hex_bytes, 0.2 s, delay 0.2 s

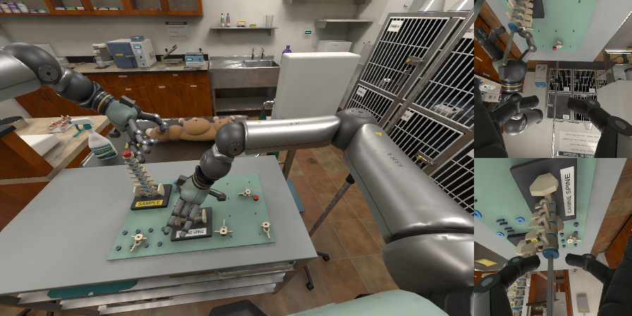R -179 467 292, -54 84 4, -3 3 -100, 34, tips 0 -27 129, 23 103 129, 0 25 131, -23 101 131. L -233 281 415, 77 64 -1, 1 1 100, 39, tips 0 29 128, 23 -102 129, 0 -27 130, -23 -103 129. Base. Camera 635, 0 67 74, 100 0 0

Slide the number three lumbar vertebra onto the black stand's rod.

8DF81671B84D8198F8B9D80080080080080080080080C80180080080081B87074A800800800B15800800800800800800800800800800800800800800800
